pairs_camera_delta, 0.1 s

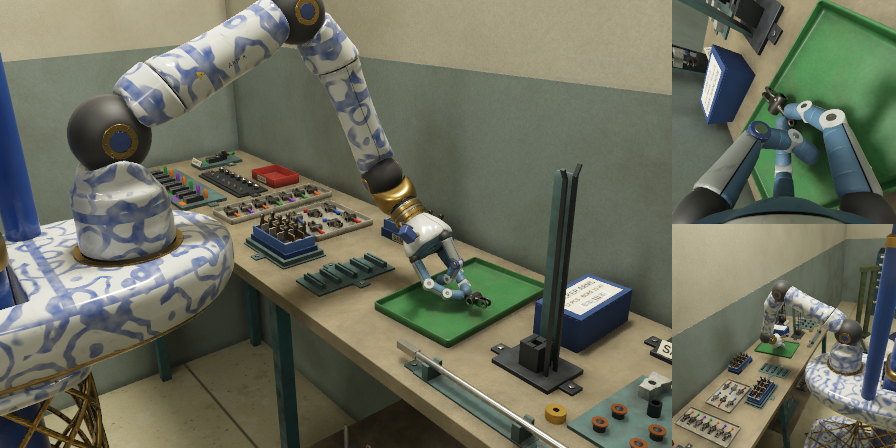R 215 113 1062, 53 79 -30, -41 55 73, 15, tips 0 28 101, 9 4 144, -8 3 144. Base. Camera 539, -4 -93 -37

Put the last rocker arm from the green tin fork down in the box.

position x=-12 y=-32 z=+0 rotation rx=-1.2 ry=-2.3 rz=+3.3 grip=-15 index index_x=-10 index_y=-2 index_z=-5 middle middle_x=+10 middle_y=-1 middle_z=-5 | base forward=+0 left=+0 turn_left=+0.0
